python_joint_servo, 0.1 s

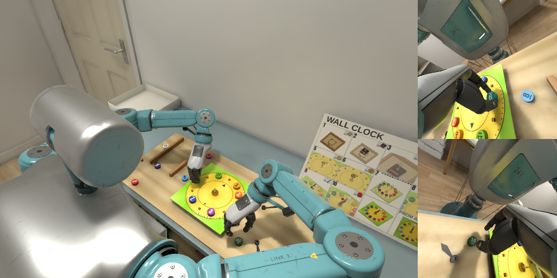R joints 104 48 -103 108 126 -77 -92, 381 -172 79, 1 0 -100, -81 58 0, 18, tips 15 24 124, 15 71 126, 6 43 74. L joints 90 18 -82 71 114 -99 -101, 473 76 72, 0 0 -100, 91 40 0, 11, tips 15 -28 124, 15 -63 125, 7 -45 63. Torso joints 227. Base. Camera -8 -421 801, 58 52 -62, 64 -77 -4
right.servo_j([1.823, 0.831, -1.803, 1.891, 2.200, -1.346, -1.605])
right.gripper.move(0.018)
right.move_thumb(0.015, 0.024, 0.124)
right.move_index(0.015, 0.071, 0.126)
right.move_middle(0.006, 0.043, 0.074)
left.servo_j([1.566, 0.316, -1.423, 1.247, 1.989, -1.727, -1.755])
left.gripper.move(0.011)
left.move_thumb(0.015, -0.028, 0.124)
left.move_index(0.015, -0.063, 0.125)
left.move_middle(0.007, -0.045, 0.063)
torso.move(0.227)
base.move(0.000, 0.000, 0.000)

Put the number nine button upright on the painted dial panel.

right.move_index(0.015, 0.070, 0.126)
left.servo_j([1.560, 0.323, -1.419, 1.249, 1.987, -1.706, -1.728])
left.gripper.move(0.000)
left.move_thumb(0.016, -0.041, 0.120)
left.move_index(0.017, -0.051, 0.122)
